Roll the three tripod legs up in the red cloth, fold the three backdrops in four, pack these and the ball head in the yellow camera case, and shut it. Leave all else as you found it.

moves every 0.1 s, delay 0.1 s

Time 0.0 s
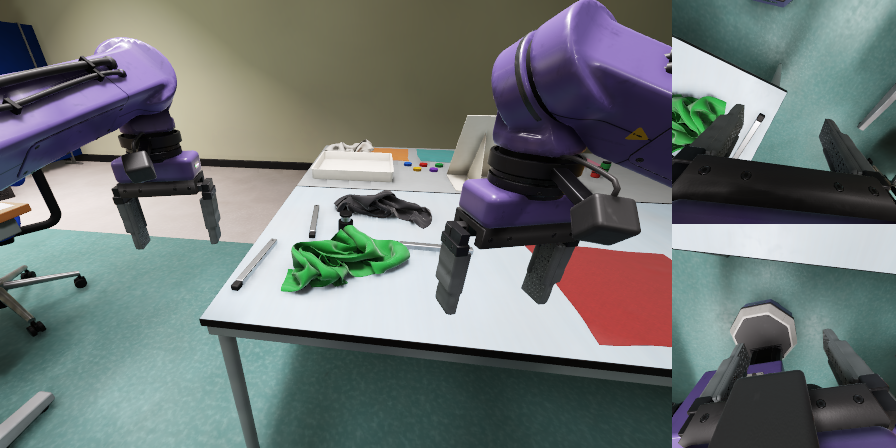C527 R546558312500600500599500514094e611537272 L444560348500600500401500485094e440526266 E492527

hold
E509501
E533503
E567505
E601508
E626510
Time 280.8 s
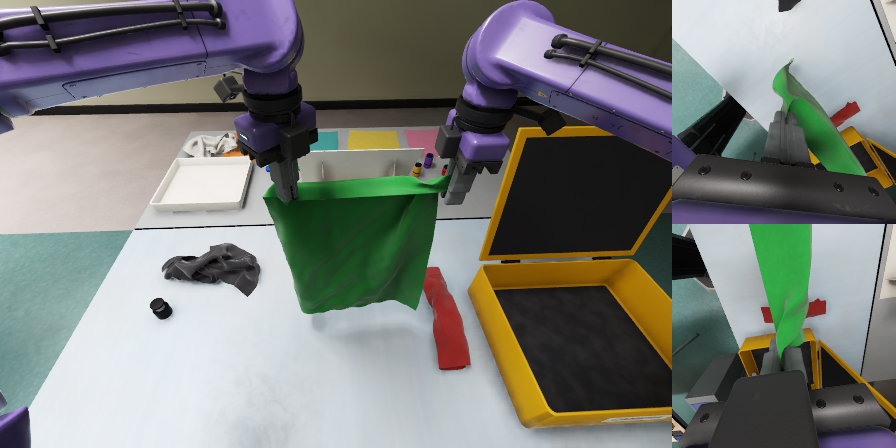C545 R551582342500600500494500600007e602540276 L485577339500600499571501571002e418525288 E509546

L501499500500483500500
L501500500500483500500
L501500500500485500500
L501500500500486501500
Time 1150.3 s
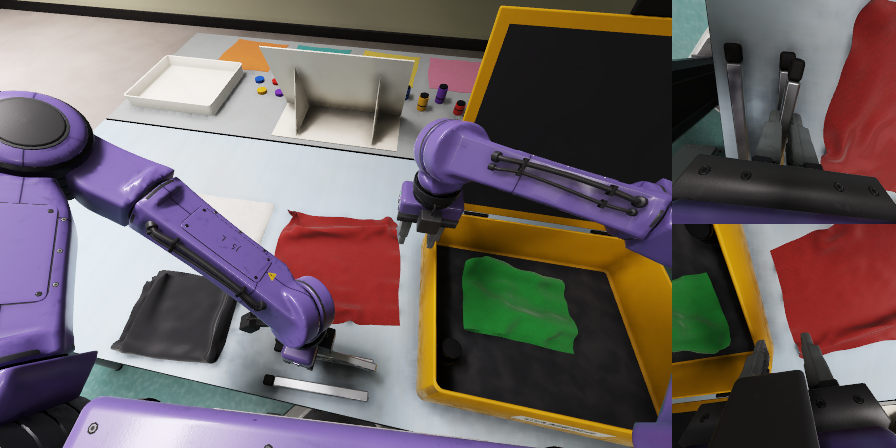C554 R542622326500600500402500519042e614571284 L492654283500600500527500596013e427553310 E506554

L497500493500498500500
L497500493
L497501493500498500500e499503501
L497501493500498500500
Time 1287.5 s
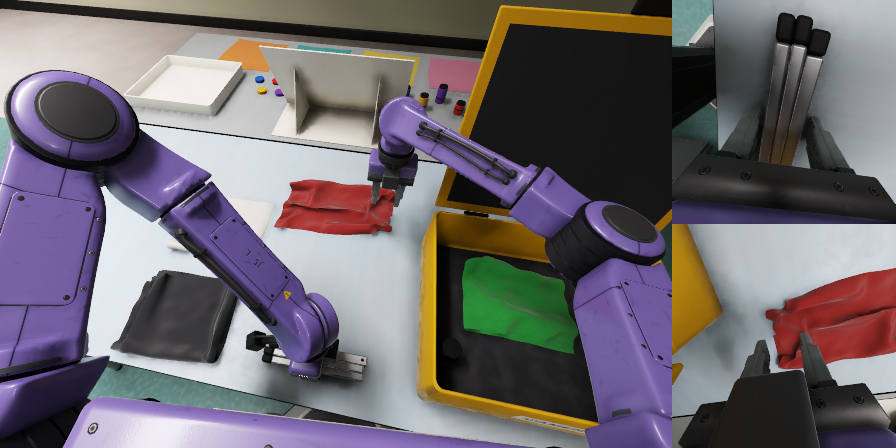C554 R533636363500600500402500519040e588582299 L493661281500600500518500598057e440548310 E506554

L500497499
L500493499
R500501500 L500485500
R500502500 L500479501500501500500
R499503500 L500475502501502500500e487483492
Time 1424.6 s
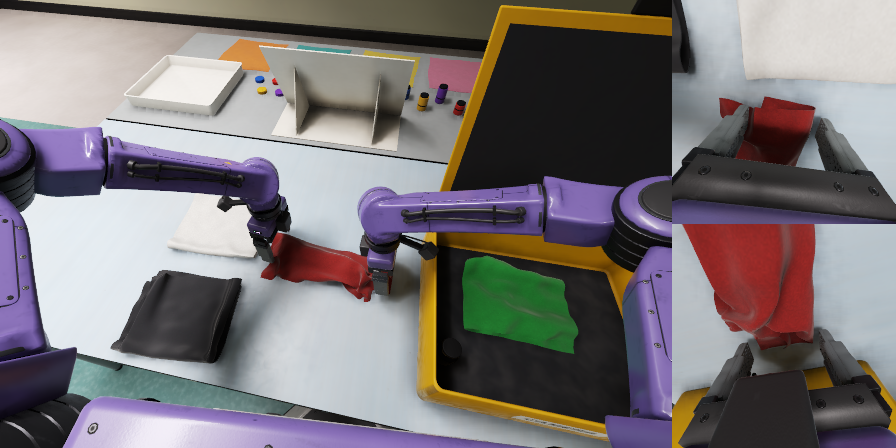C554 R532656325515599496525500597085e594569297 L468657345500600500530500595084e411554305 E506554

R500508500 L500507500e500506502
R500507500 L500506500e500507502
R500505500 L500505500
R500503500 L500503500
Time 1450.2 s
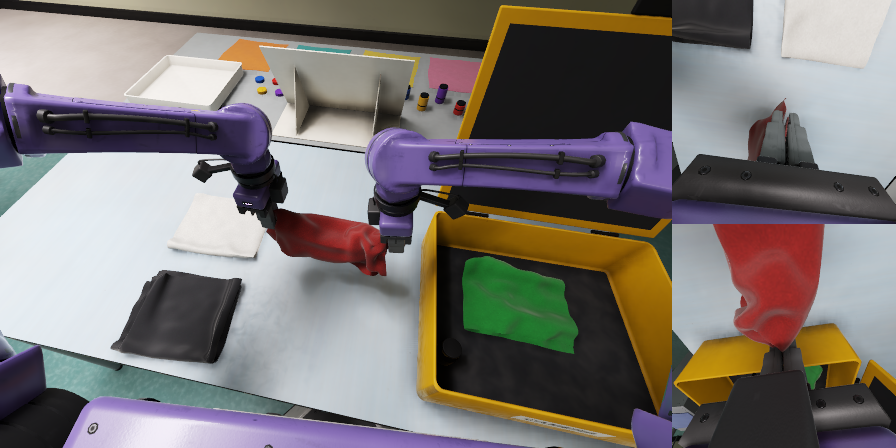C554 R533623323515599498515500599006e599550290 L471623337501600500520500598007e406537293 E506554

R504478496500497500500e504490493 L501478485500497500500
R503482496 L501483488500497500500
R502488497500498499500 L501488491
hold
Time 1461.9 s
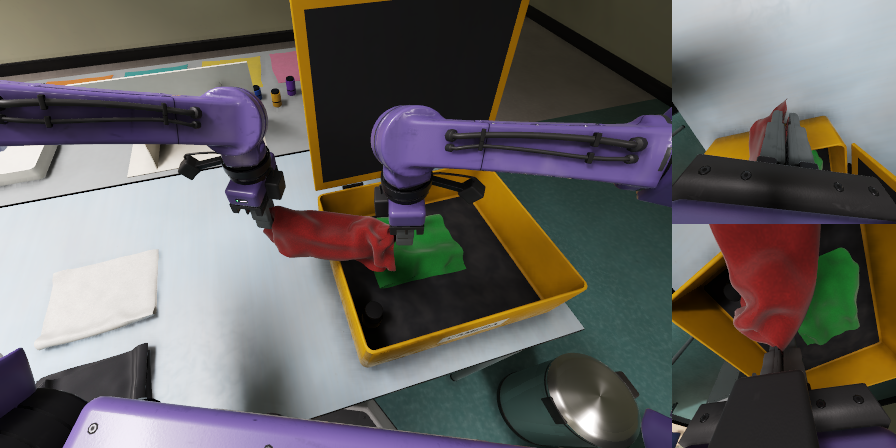C554 R534614321516599499510499600006e601545287 L472614331500600500516500599007e404533288 E506554

B500500492
B500500492
B500500492
B500500492
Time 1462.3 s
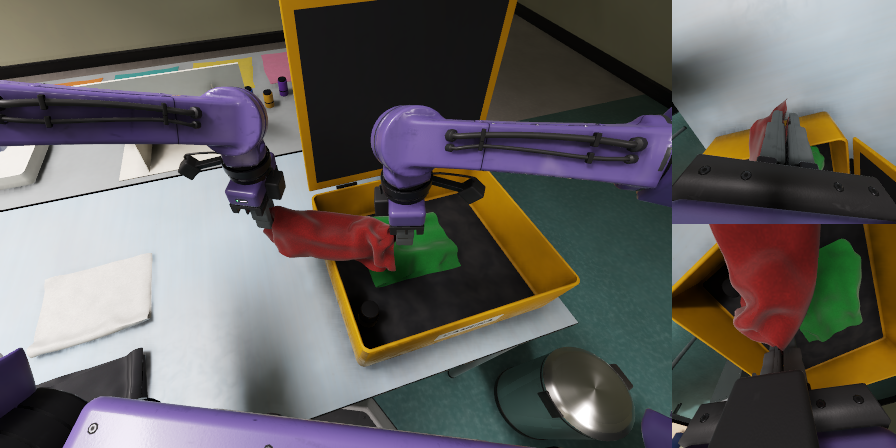C554 R534614321516599499510499600006e601545287 L472614331500600500516500599007e404533288 E506554

B500500493
B500500494
B500500495
B500500495
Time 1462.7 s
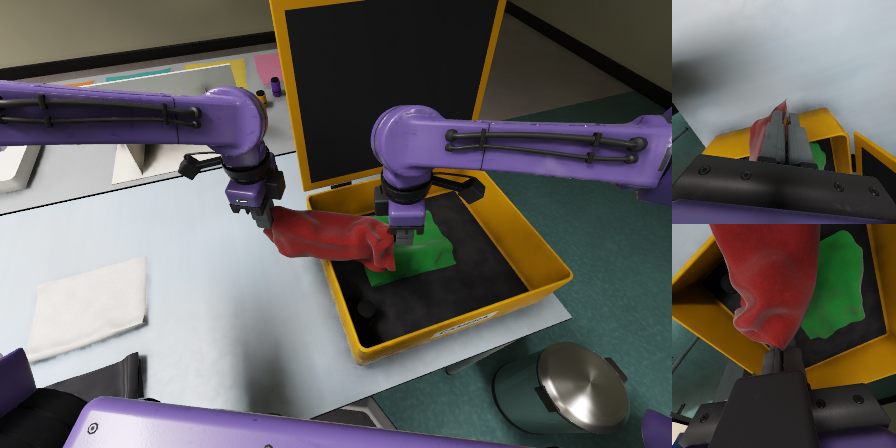C554 R534614321516599499510499600006e601545287 L472614331500600500516500599007e404533288 E506554

B500500495
B500500496
B500500497
B500500498
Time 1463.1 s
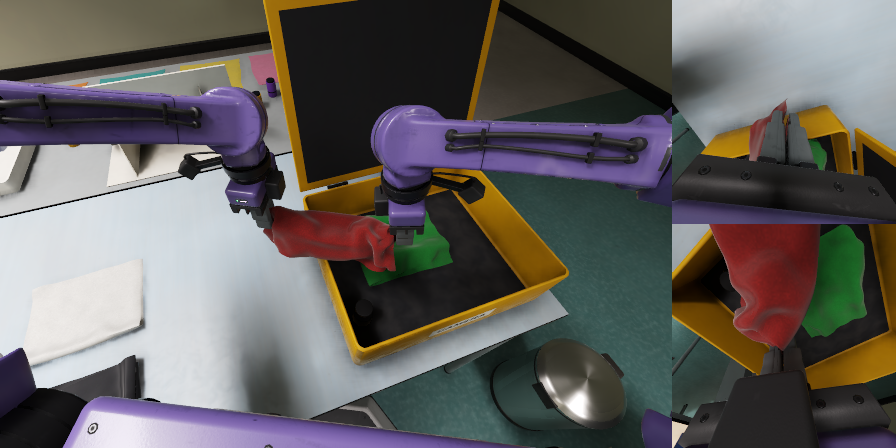C554 R534614321516599499510499600006e601545287 L472614331500600500516500599007e404533288 E506554

B500500498
hold
hold
B500500499
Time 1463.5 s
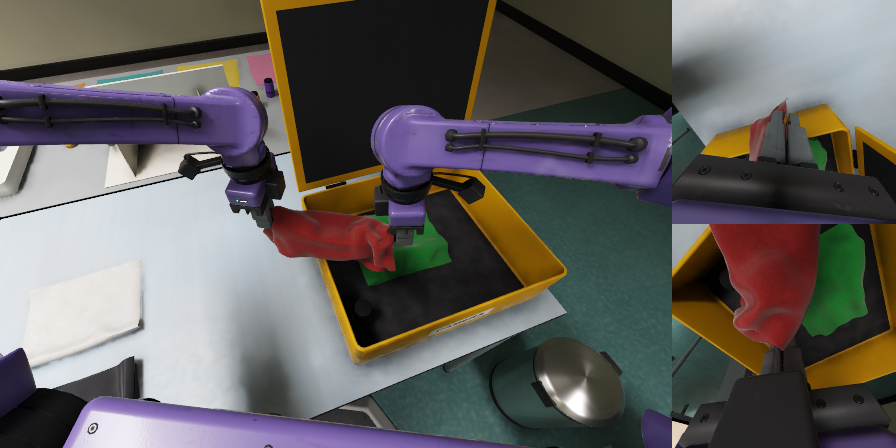C554 R534614321516599499510499600006e601545287 L472614331500600500516500599007e404533288 E506554

B500500497
B500500495
B500500493
B500500492
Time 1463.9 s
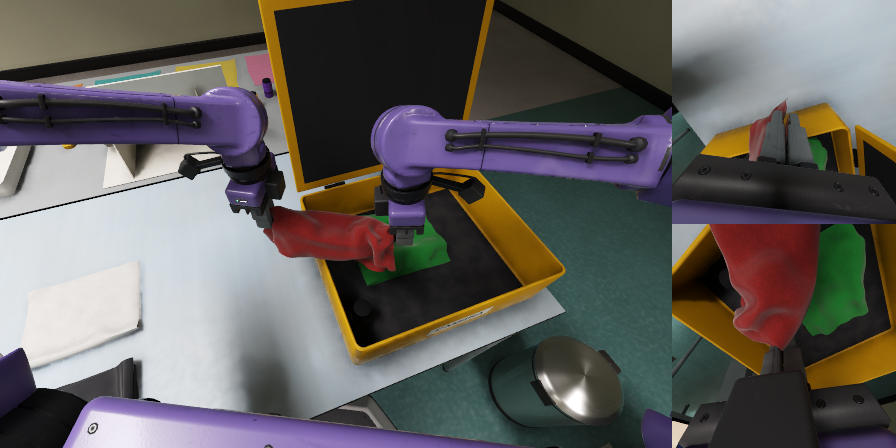C554 R534614321516599499510499600006e601545287 L472614331500600500516500599007e404533288 E506554

B500500491
B500500492
B500500492
B500500494
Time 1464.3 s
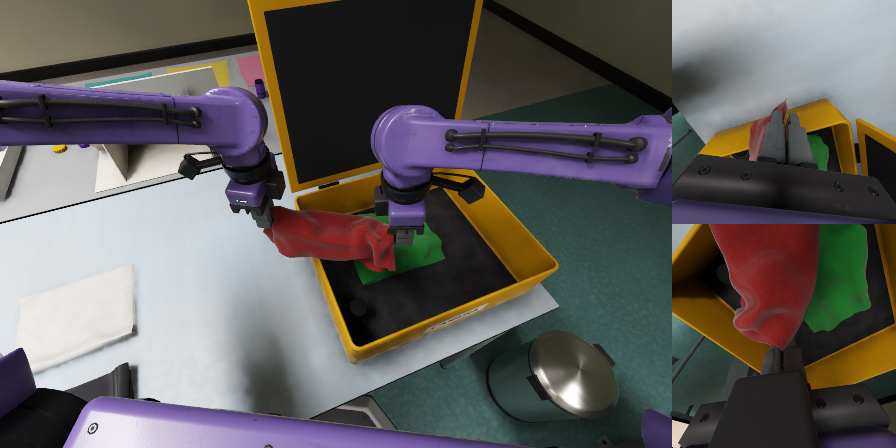C554 R534614321516599499510499600006e601545287 L472614331500600500516500599007e404533288 E506554

B500500495
hold
hold
hold
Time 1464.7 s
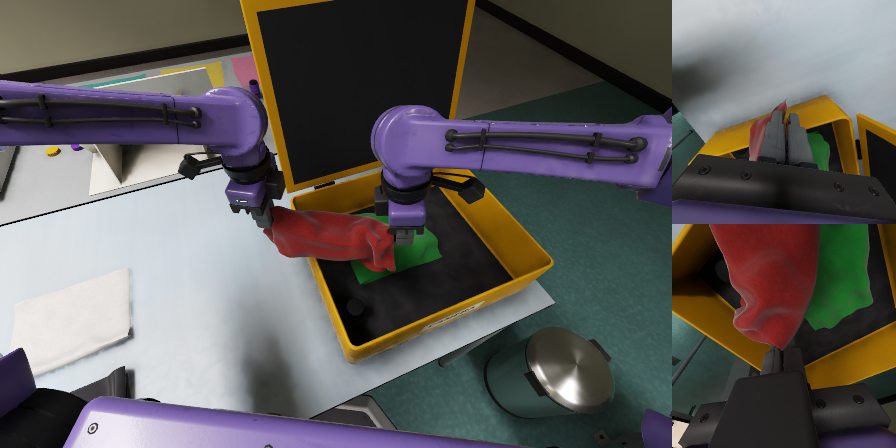C554 R534614321516599499510499600006e601545287 L472614331500600500516500599007e404533288 E506554

R503500501500499500500 L503500499500499500500
R507500503500498500500 L506500498500498500500
R514500507500496500500 L514499496500496500500
R521499511500494500500 L520499494500493500500
R528499515500491500500 L528499493500491500500
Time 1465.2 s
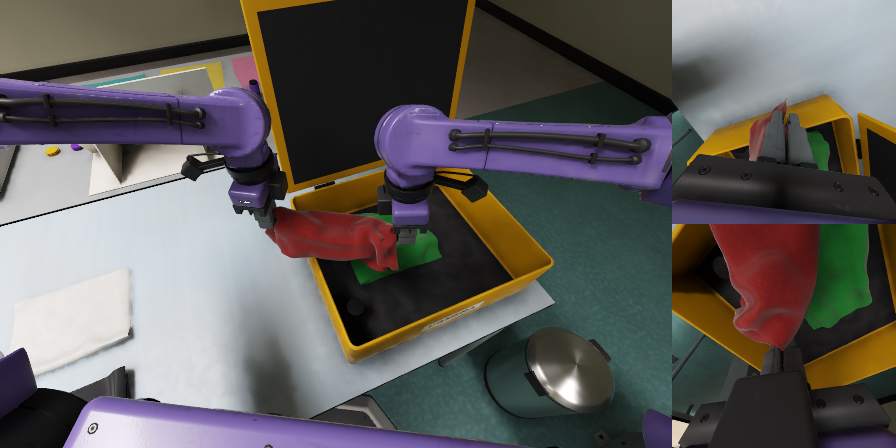C554 R536614322516599499508500600006e602546286 L473614330500600500514500599007e406532288 E506554

R533500517500489500500 L532500492500490500500
R535500517500488500500e522515490 L535500492500489499500
R535500517500489500500 L535500491500489499500
R534500517500489500500 L536500492500488499500e530492508
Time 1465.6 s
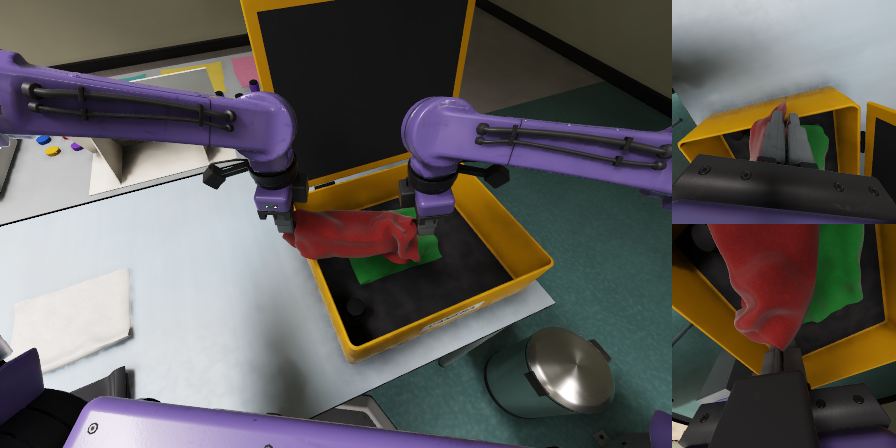C554 R546614327516599501497500600006e608549283 L483614328500600500503500600007e414528291 E506554

R534500517500489500500 L536500492500488499500e532493507
R534501516500488500500 L536500492500488499500e533494507
R535501515500488500500 L536501492500489500500e534494505
R535502515501489500500 L538502492500489500500e536495505
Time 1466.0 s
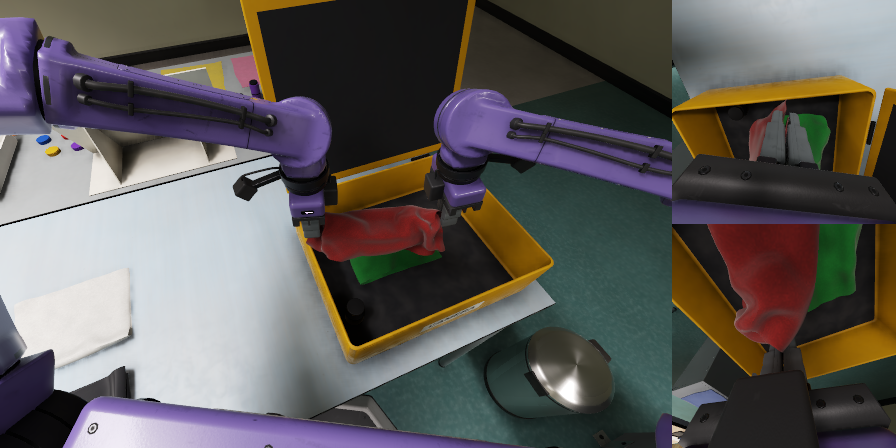C554 R557614333516599503484500599006e614554280 L494614325500600500490500599007e425525293 E506554

R536503516501490500500 L540503492500490500500e538497505
R537505516500491500500 L543505493500490499500e540500505
R538507516500491500500 L545507493500491499500e542502505
R536510515500491500500 L543510493500491499500e541504504
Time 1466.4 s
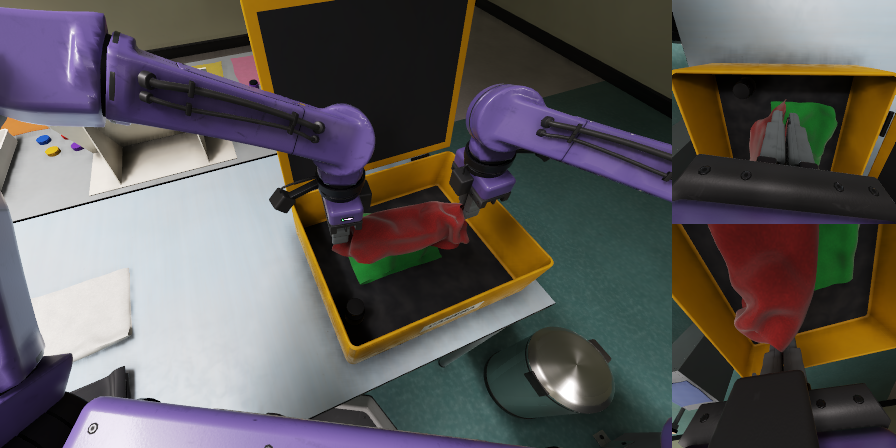C554 R569615338515599505472499596006e620558276 L507615323500600500478500598007e437524295 E506554

R532512514500491499500 L538512494500491499500e538505504
R524514510500492499500 L530514495500492499500e530506503
R517515507500493500500 L521515496500493499500e523506503
R510517504501495500500 L513518497501495499500e517507503
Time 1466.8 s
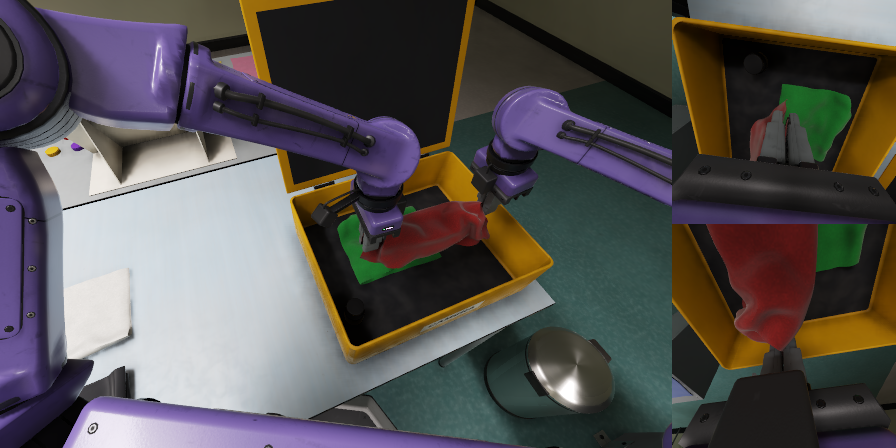C554 R579619343515599506463500593006e623562273 L520619321500600500468500595007e450525296 E506554

R506520503 L508520497e513508504
R504524501 L506524498
R503528500500499500500 L504528498500499500500
R503532500 L503532499
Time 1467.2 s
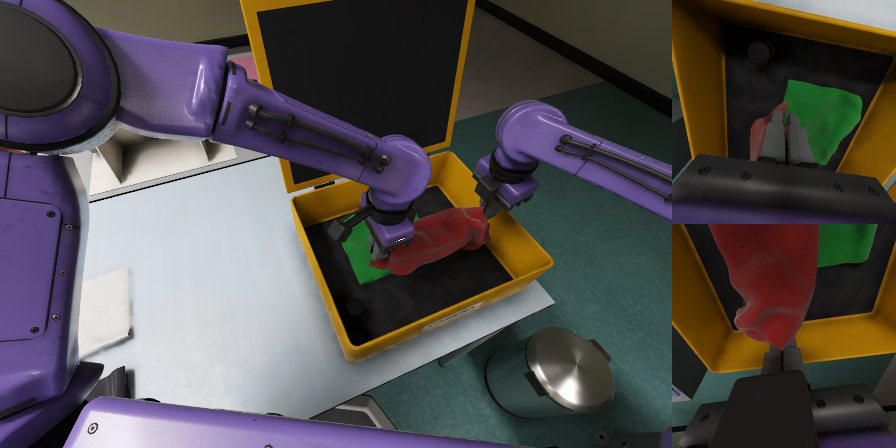C554 R582625344514599507459499591006e624566273 L524625320500600500464500593007e455528297 E506554

R502535500500499500500 L503535499
R502535499 L502535499
R501532499 L501532499500499499500
R501525499e501513500 L501525499
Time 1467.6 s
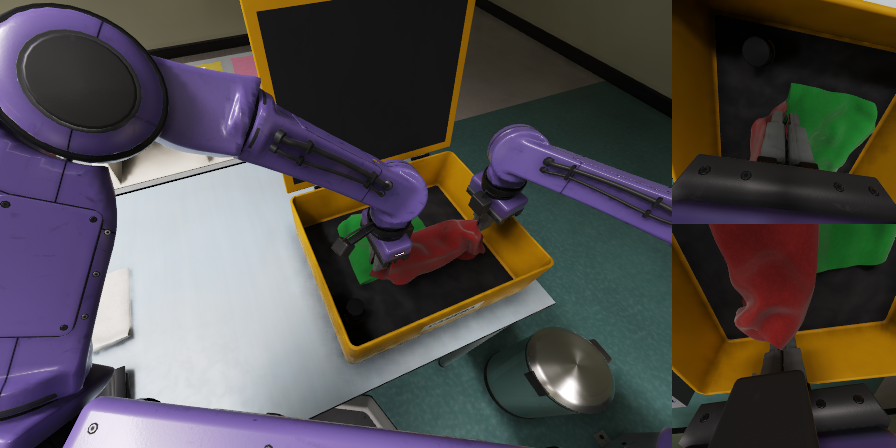C554 R583636344515599507458500591006e624569273 L525636320500600500464500593007e460532299 E506554

R500517499 L500518499
R500510499500499500500
L500504500
hold
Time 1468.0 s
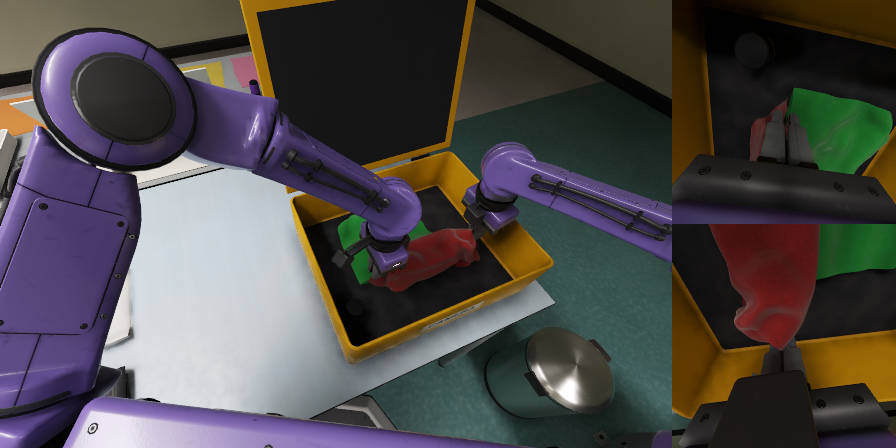C554 R584643344514599507458500591006e624573273 L525644320501600500463500593007e462536301 E506554

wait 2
R500500499 L500500499
R500502499 L500502499e500503501
R501504498 L501504498e501504502
R501505497 L501505497e502504502
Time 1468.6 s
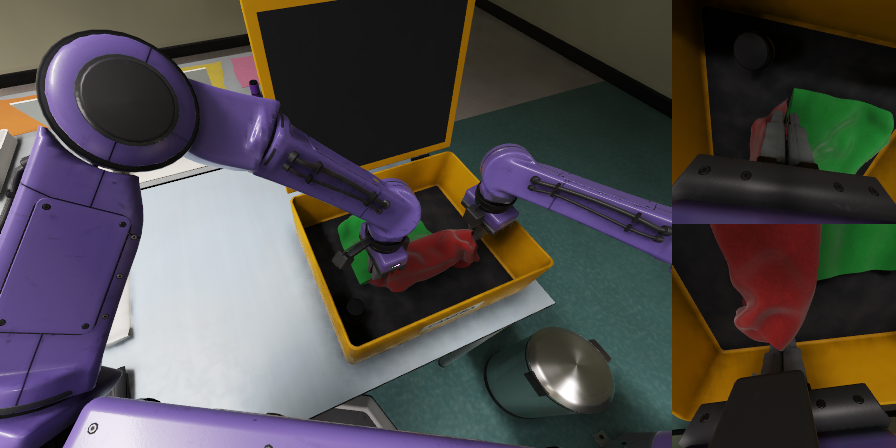C554 R584644344514599507457500590006e624573273 L525644320501600500463500593007e463536301 E506554

R501506496 L501506497e504503501
R501506496 L501506496e504502500
R501506496 L501506496e505503500
R501506496 L501506496e505503500
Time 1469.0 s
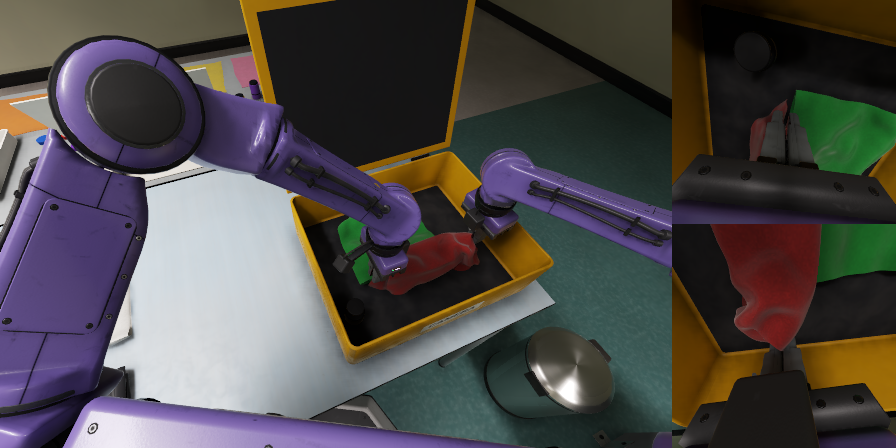C554 R584646343514599507457500590006e625574272 L526646319501600500463500593007e463537302 E506554

R501506496 L501506496e505503500
R501506496 L501506496e505503500
R501506496 L502506496501500500500e505503500
R501506496 L502506496
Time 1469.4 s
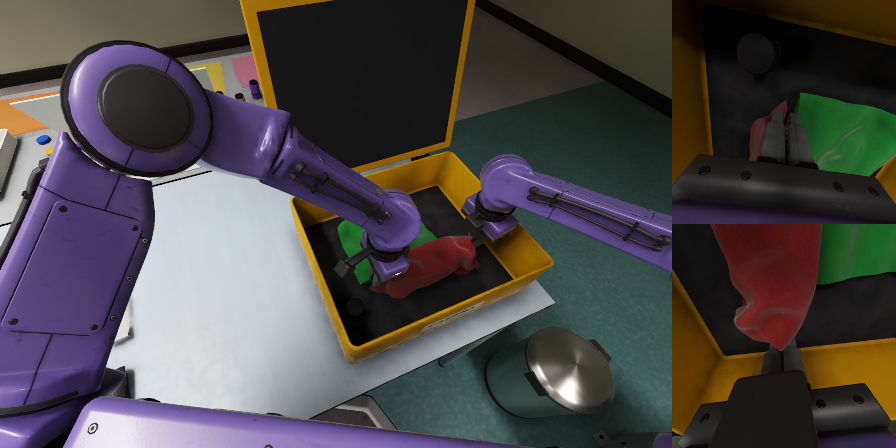C554 R585648342514599507457500590006e625575272 L526648317501600500463500593007e465538301 E506554

R501506496 L502506496
R502505496 L501505496
R502505495 L501505495
R502505495 L502505495500500500500
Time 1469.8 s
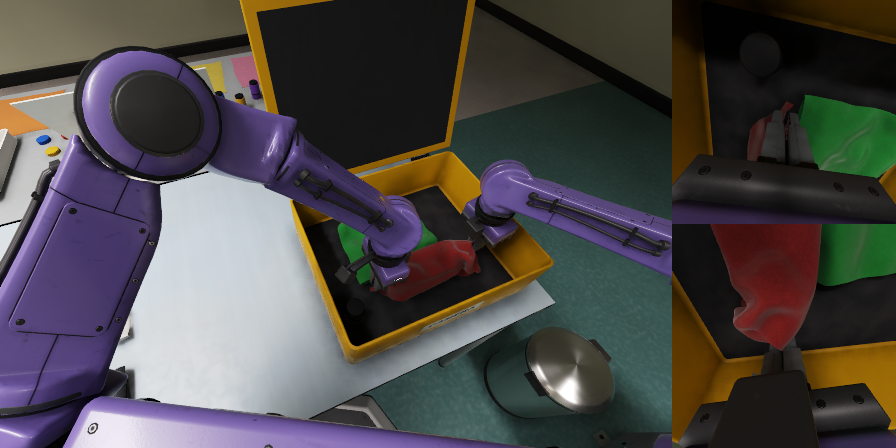C554 R585650340514599507457500590006e626575271 L527650316500600501463499593007e466538301 E506554

R501505494 L502505495
R501505495 L502505495
R502505495 L502504495
R502504495 L502504494
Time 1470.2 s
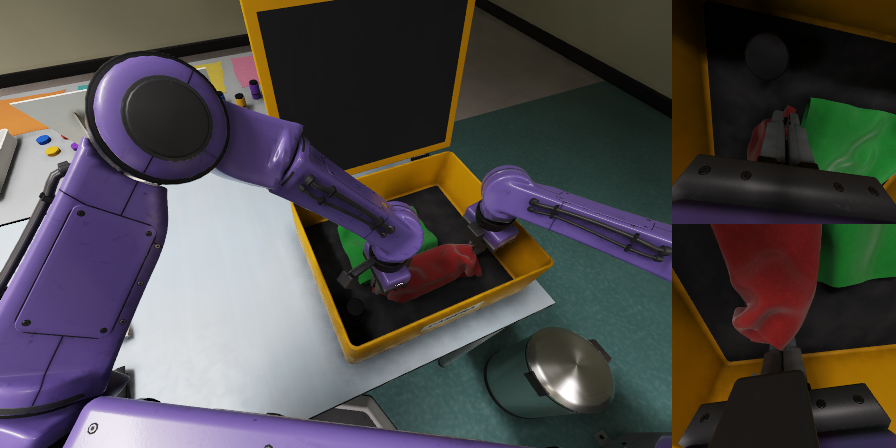C554 R586652339514599507457500590006e626576270 L527652315500600501463499593007e468539301 E506554

R502504494 L502504494
R502503494 L502504494
R502503494 L502504494
R502503494 L502504494
